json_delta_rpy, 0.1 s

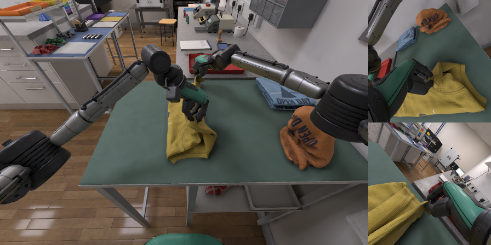R 748 -66 961, 30 10 -95, 85 42 31, 0, tips 16 46 121, 21 58 126, 4 54 124, -12 50 121, -28 52 110. L 458 -28 976, -2 7 -100, -27 96 7, 0, tips 15 -46 121, 23 -57 126, 4 -55 124, -12 -51 122, -28 -53 109. Base. Head 0 42. Camera 125 0 1324, 68 0 -74, 0 -100 0

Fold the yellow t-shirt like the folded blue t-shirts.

{"right": {"index": {"index_x": -0.2, "index_y": -1.0, "index_z": -0.7}}}
